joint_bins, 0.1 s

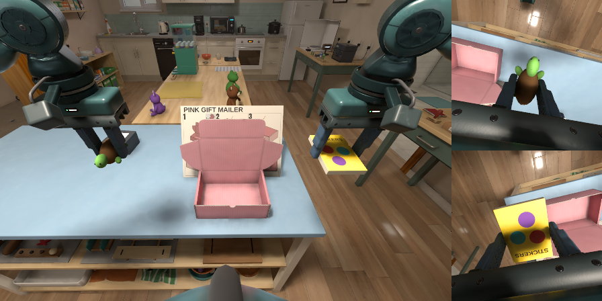R joints 124 55 -101 117 110 -94 61, 390 -219 359, 10 0 -99, 0 100 0, 70. L joints 102 56 -75 116 104 -106 64, 390 223 360, 8 -2 -100, -2 100 -2, 32. Torso joints 444. Base. Head 0 39. Camera 115 -1 583, 78 0 -63, 0 -100 0

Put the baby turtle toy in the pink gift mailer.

128 128 128 128 128 128 128 133 128 128 128 128 128 128 128 66 128 127 126 127 128 128
